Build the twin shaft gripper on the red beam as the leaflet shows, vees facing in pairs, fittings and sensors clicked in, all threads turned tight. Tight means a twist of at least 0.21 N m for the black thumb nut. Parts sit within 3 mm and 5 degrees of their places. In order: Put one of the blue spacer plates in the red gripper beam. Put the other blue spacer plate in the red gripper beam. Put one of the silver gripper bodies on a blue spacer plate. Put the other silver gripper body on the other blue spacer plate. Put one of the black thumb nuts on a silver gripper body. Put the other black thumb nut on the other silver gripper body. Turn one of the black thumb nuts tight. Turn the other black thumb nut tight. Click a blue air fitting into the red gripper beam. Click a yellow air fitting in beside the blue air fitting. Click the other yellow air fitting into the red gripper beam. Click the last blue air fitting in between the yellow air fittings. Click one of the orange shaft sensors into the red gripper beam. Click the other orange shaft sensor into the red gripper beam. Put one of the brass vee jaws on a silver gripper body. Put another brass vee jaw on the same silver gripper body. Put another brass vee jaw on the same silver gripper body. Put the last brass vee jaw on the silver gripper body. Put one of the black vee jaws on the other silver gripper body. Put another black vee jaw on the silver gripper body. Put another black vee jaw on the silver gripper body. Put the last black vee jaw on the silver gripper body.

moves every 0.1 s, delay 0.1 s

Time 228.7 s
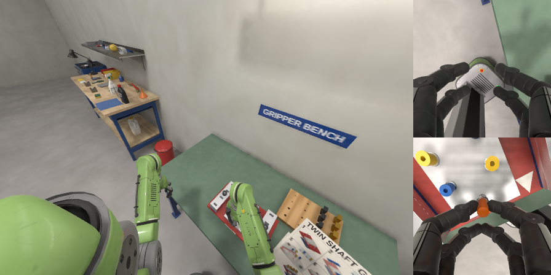C540 R530690316500600501533501405009t519489646i518514646m482504646r482493646e543635240 L437673338500600500590500543033t518524647i518475647m482475647r482525646e451628265

R500500498500499500500
R500501499499499499500
R500503499
R500504499
R500505499
R501505499
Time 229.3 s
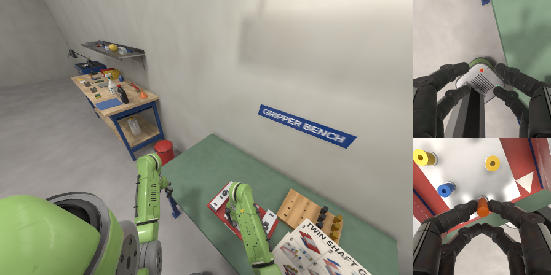C540 R530691316501600500533499406009t519489646i518514646m482504646r482493646e543636241 L437673338500600500590500543033t518524647i518475647m482475647r482525646e451628265

R501505498
R500504499
R500504499
R500505499
R500504499
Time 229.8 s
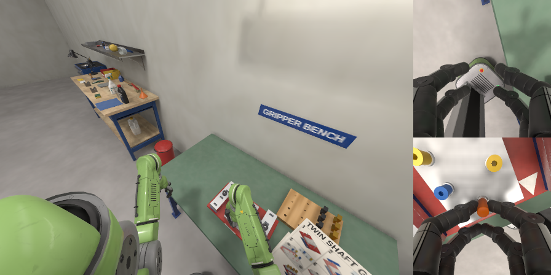C540 R530694316501600500533499406009t519489646i518514646m482504646r482493646e543637241 L437673338500600500590500543033t518524647i518475647m482475647r482525646e451628265

Rt500512495i500480491
hold
hold
R501504498t500519490i500470484m500471481r500528482
R501506498t500527484i500460474m500461470r500538472
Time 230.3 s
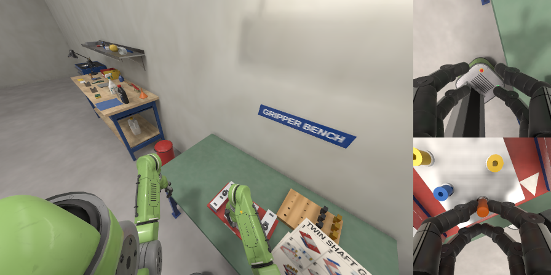C540 R530695317501600500533500406009t519489646i518514646m482504646r482493646e543637241 L438673339500600500590500543033t518524647i518475647m482475647r482525646e451628265

R500509498t500528483i500460473m500461469r500539471
R500513498m500461469
R501515497i500460474
R501515497i500460475
R501515497
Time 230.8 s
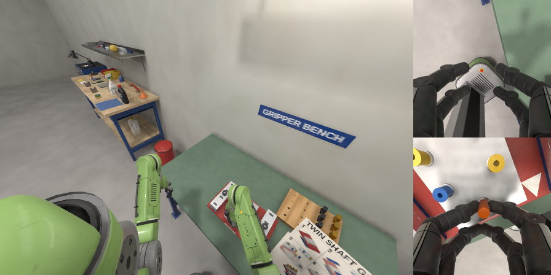C540 R530696318502600501533501406007t519491644i518514644m482503646r482494645e543637242 L438673339500600500590500543033t518524647i518475647m482475647r482525646e451628266

R501514497
R501509497
R501504497
R501500497
R501497497
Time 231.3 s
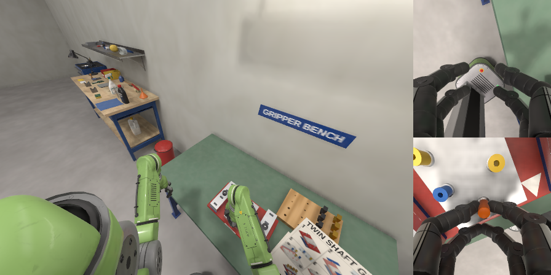C540 R530695317502600500533500406007t519491645i518514645m482503646r482494645e543637241 L437673339500600500590500543033t518524647i518475647m482475647r482525646e451628265

R501495497
R500494498
R500495498
Rt499528482
hold
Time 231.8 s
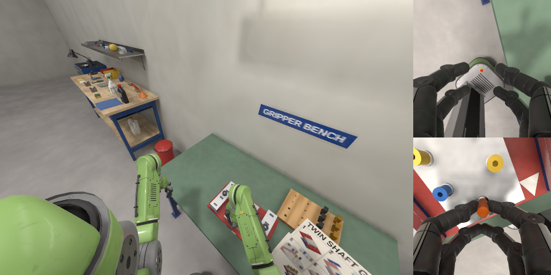C540 R530695316501600499534499406008t519490645i518513646m482503646r482494645e543637240 L437673338500600500590500543033t518524647i518475647m482475647r482525646e451628264

hold
R500497498t500515492i500478489m500478487r500522488
R500498498t501500500i500499500m500499500r500501500
Rt500499500i500501500m500501500r500499500
Rt500499500i500502500m500501500r500499500
Rt500499499i500502499m500501499r500499499
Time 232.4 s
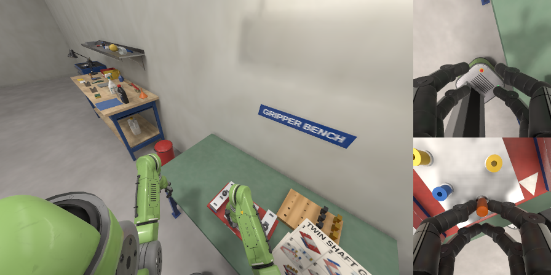C540 R530694316501600500533500406013t519486646i518515646m482506647r482492646e543637241 L437673338500600500590500543033t518524647i518475647m482475647r482525646e451628265

R500497499t500499499i500502499m500502499r500498499
R500488499t500491500i500508500m500512500r500489500
R503479500500501500500t500485501i500514501m500520500r500483501
R513470503t500484501i500515501m500522501r500481501
R524466506500502500500t500492500i500510500
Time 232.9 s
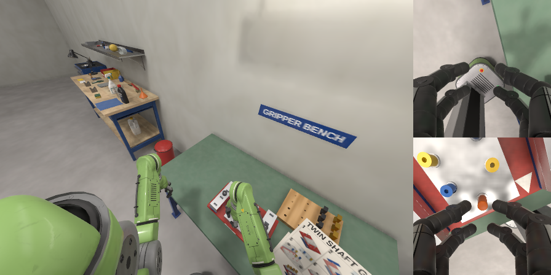C540 R532686317501600500533500405038t519473647i518526646m482522647r482477646e543634241 L437673338500600500590500543033t518524647i518475647m482475647r482525646e451628265

R536473511500505500500i500504500m500508500
R545483514499509500500
R549491516499512500500
R550497516500514499500
R551500515501514499500
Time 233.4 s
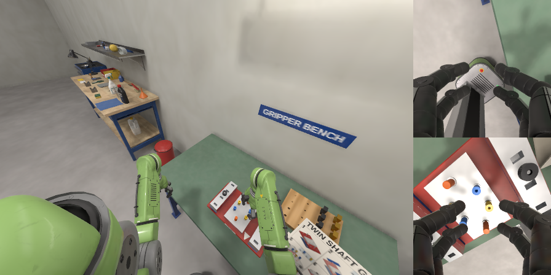C540 R555678325500600499515499401044t519471646i518531646m482530647r482470647e549629250 L437673338500600500590500543033t518524647i518475647m482475647r482525646e451628265

R550501513501514499500t500499500
R551502510500515499500
R551503507500515499500
R552503503501514499500
R552504499501514499500
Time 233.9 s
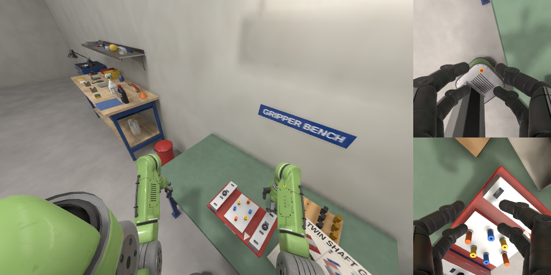C540 R583679330500600499488499401045t519470646i518531646m482530647r482470647e558627258 L437673338500600500590500543033t518524647i518475647m482475647r482525646e451628264

R552504493501515499500
R551503488501515500500
R549503482501514500500
R547502478500514499500
R544503474500514499500
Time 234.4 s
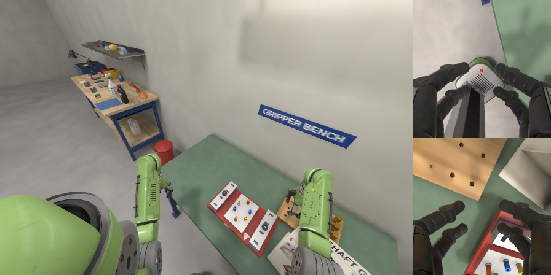C540 R610681323500600500462499408045t519470646i518531646m482530647r482470647e569627258 L437673338500600500590500543033t518524647i518475647m482475647r482525646e451628264

R543503471500515499500
R541504468500515499500
R541505467500514499500
R540508467500513499500
R539512468500512500500
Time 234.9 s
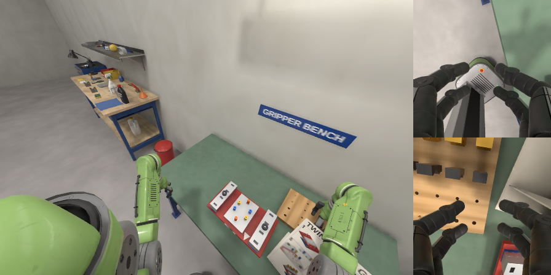C540 R633684307500600500438500421045t519470646i518531646m482530647r482470647e578628253 L437673338500600500590500543033t518524647i518475647m482475647r482525646e451628264

R536519470500510500500
R531526473500507499500
R520530482
R509529492500501499500
R502518497
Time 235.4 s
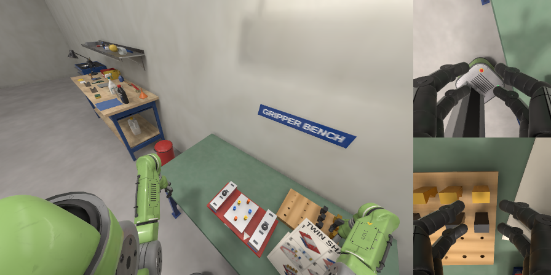C540 R647700295499600500430499429045t519470646i518531646m482530647r482470647e585629250 L437673338500600500590500543033t518524647i518475647m482475647r482525646e450628265

hold
hold
hold
hold
hold
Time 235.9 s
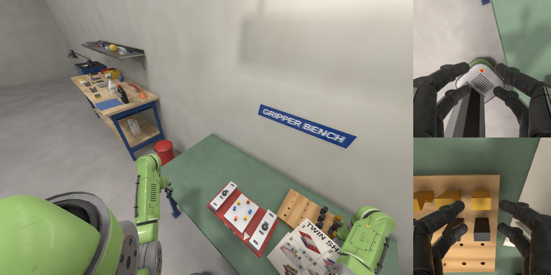C540 R647700295500600500430500429045t519470646i518531646m482530647r482470647e585630250 L437673338500600500590500543033t518524647i518475647m482475647r482525646e451628264

R499500500
hold
hold
hold
R498508500t500505500i500495500m500494500r500505500
R497516500500501500500t500510500i500490500m500489500r500511500
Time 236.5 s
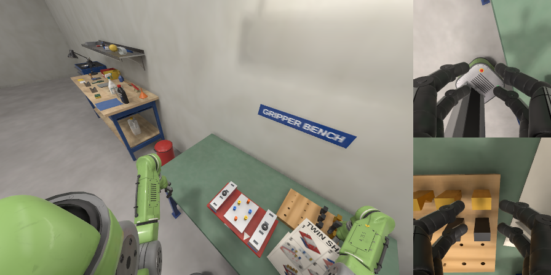C540 R647701296500600500430500429044t519470646i518530646m482529647r482471647e585630250 L437673338500600500590500543033t518524647i518475647m482475647r482525646e451628264

R498515500t500511500i500489500m500488500r500512500
R499510500t500511500i500489500m500488500r500512500
R499505499t500498500i500494500m500495500r500505500
Rt500499500i500499500
Rt500513495i500483493m500485493r500515493
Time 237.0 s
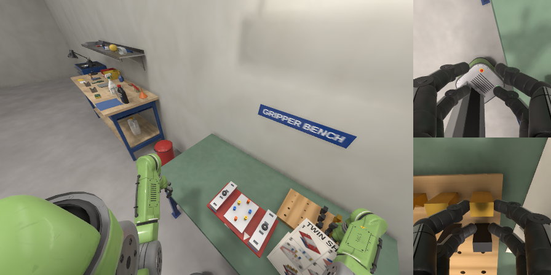C540 R646707296500600500429500429028t519477647i518521647m482516647r482484647e585631251 L437673338500600500590500543033t518524647i518475647m482475647r482525646e451628264

Rt500526489i500469485m500470484r500530484
Rt500534483i500459476m500462475r500538475
Ri500459476m500472481r500528481
Ri500458475m500472481r500528481
hold
R499498499
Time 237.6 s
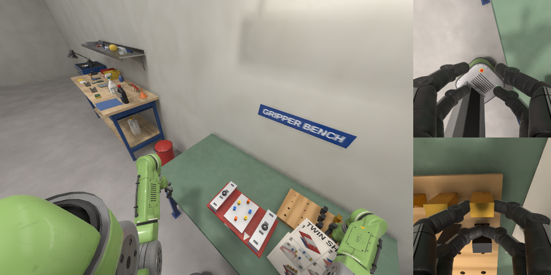C540 R646707296500600500429500429023t519481646i518520646m482505642r482495641e585631250 L437673338500600500590500543033t518524647i518475647m482475647r482525646e451628264

R499497499
R499494499
R499489499
R499481500
R497472501
R492460505500501500500
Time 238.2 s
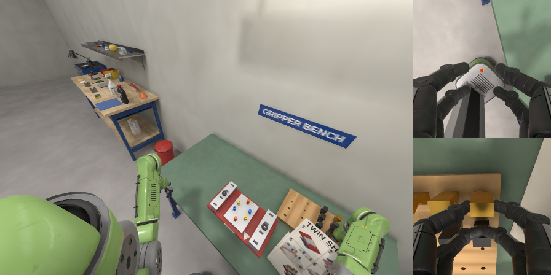C540 R646701296500600500429500429023t519481646i518520646m482505642r482495641e584630250 L437673338500600500590500543033t518524647i518475647m482475647r482525646e450628264

R486453511500502500500
R478455519499506500500
R471462526499510500500
R465470530500513501500
R462476533500516501500
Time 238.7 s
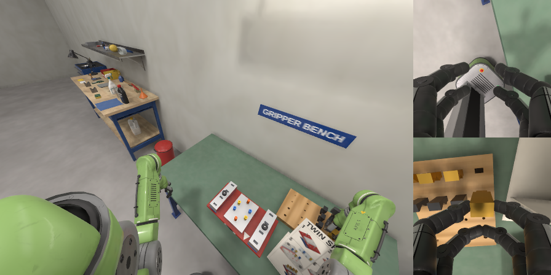C540 R636680305501600500422501437023t519481646i518520646m482505642r482495641e579626254 L437673338500600500590500543033t518524647i518475647m482475647r482525646e451628265

R460483535499517501500
R460487535500518500500
R459490535500518500500
R458491534500517501500
R456491532500517501500
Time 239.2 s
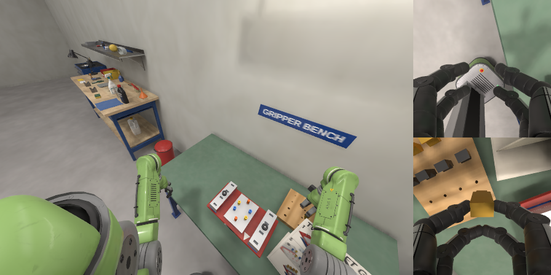C540 R615672324501600499406501466023t519481646i518520646m482505642r482495641e572625262 L437673338500600500590500543033t518524647i518475647m482475647r482525646e451628264

R454492528501518500500
R452492525501518500500
R451492522500518501500
R450492519500517501500
R448492515500517501500
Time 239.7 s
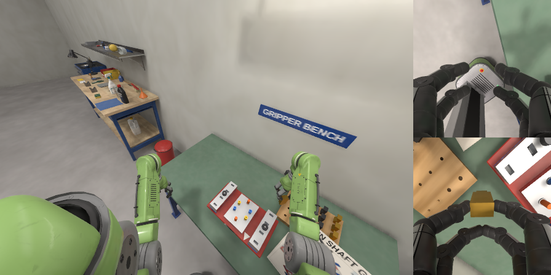C540 R589669339500600499400500499023t519481646i518520646m482505642r482495641e562625269 L437673338500600500590500543033t518524647i518475647m482475647r482525646e451628264

R447492511500518500500
R447492507501518500500
R446492502500517501500
R447492499500517501500
R447492497500518500500e479495497
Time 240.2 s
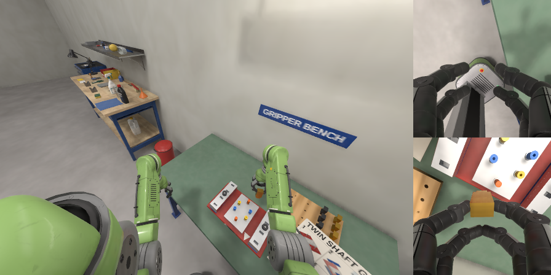C540 R560665344500600500405501532023t519481646i518520646m482505642r482495641e551626271 L437673338500600500590500543033t518524647i518475647m482475647r482525646e451628264

R447493494500518500500e479491495
R447495492500517501500e480492495
R446497492500517501500e480497498
R447500492500515501500e480498498
R448504493500513501500e480501500
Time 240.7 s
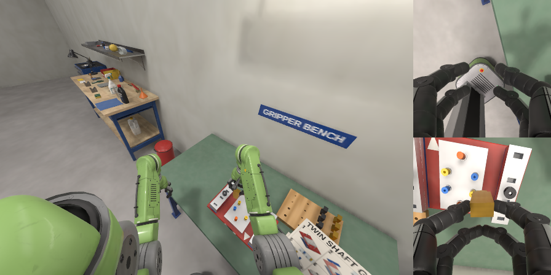C540 R528663341501600500422501562023t519481646i518520646m482505642r482495641e539623268 L437673338500600500590500543033t518524647i518475647m482475647r482525646e451628264

R453514493500509501500e482506498
R460523494500505501500
R476525496
R492523497
R500514498
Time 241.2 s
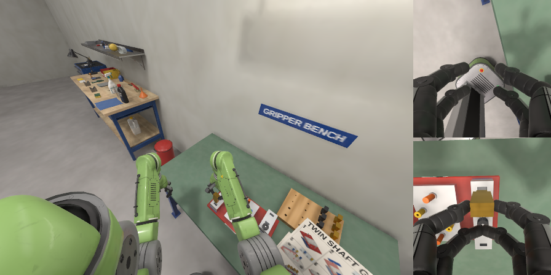C540 R511673339501600499428501570023t519481646i518520646m482505642r482495641e533627267 L438672338501600500590500543033t518524647i518475647m482475647r482525646e452627264

R501505498
hold
hold
hold
hold
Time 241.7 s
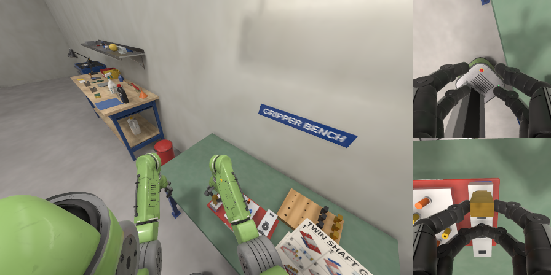C540 R510675339500600500428500569023t519481646i518520646m482505642r482495641e533628267 L437672338500600500590500543033t518524647i518475647m482475647r482525646e451627264

R502499499
R503499498
hold
R501498498
hold
hold
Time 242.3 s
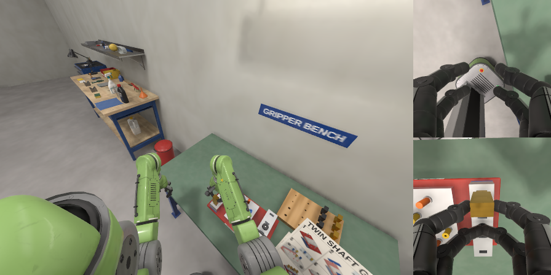C540 R511675339500600500428500569023t519481646i518520646m482505642r482495641e533628266 L437672338500600500590500543033t518524647i518475647m482475647r482525646e451627264

R501500499
R502501500
R502502500
R501503500
R501504499
R501504499
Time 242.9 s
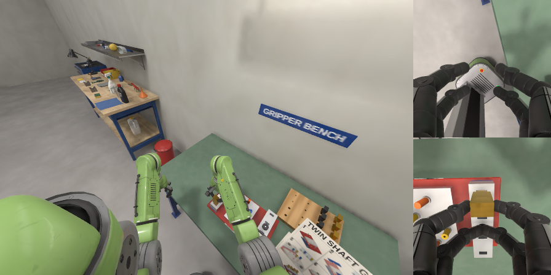C540 R511677339500600500428500569023t519481646i518520646m482505642r482495641e533629267 L437672338500600500590500543033t518524647i518475647m482475647r482525646e451627264

R501504498
R500503499
R500503499t499531484i501457474
R500503499
R501504498
